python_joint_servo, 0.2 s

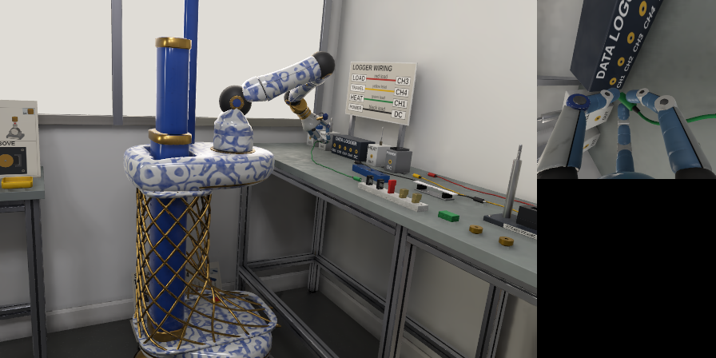R joints 17 62 70 112 64 -72 111, 590 217 912, 68 -7 -73, -72 9 -69, 14, tips 0 -20 147, 10 3 144, -15 3 147. Torso joints 525. Base. Camera -533 -1438 1190, 45 86 -23, 89 -44 7
arm.servo_j([0.294, 1.091, 1.227, 1.957, 1.125, -1.256, 1.936])
arm.gripper.move(0.014)
arm.move_thumb(0.000, -0.020, 0.147)
arm.move_index(0.010, 0.003, 0.144)
arm.move_middle(-0.015, 0.003, 0.147)
torso.move(0.525)
base.move(0.000, 0.000, 0.000)

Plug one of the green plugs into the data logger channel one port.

arm.servo_j([0.292, 1.094, 1.222, 1.952, 1.118, -1.252, 1.937])
arm.gripper.move(0.000)
arm.move_index(-0.002, 0.000, 0.139)
arm.move_middle(-0.003, 0.003, 0.142)
base.move(0.000, 0.000, -0.001)
